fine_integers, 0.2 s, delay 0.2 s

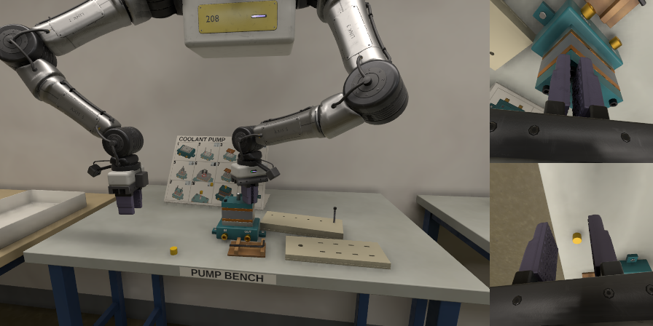R 219 -271 990, 0 0 -100, -100 -8 0, 34. L 110 33 986, 0 0 -100, 55 -84 0, 8. Base. Camera 817 111 1240, -97 -13 -21, -13 99 -1
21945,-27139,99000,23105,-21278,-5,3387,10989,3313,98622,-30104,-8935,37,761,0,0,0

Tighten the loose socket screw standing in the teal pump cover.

21936,-27150,99007,23103,-21278,-6,3387,10986,3316,98621,-31299,-2412,18,2312,3,11,-1
